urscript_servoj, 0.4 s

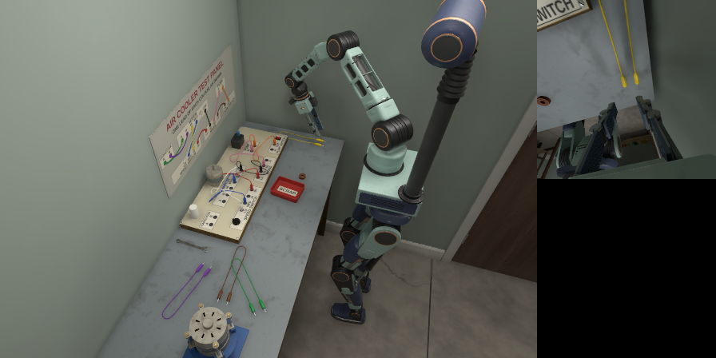R joints 39 51 5 89 -20 65 -20, 349 -314 104, -46 3 -89, -5 -100 -1, 44. Torso joints 428. Base. Camera 92 1111 1245, 24 -65 -72, -95 -32 -2
servoj([0.6856, 0.8966, 0.0893, 1.5573, -0.3464, 1.1343, -0.3521])
rq_move(174)
set_torso([0.428])
set_base([0.000, 0.000, 0.0000])

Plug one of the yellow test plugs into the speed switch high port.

servoj([0.6541, 0.9554, 0.0729, 1.4898, -0.3568, 1.2045, -0.3360])
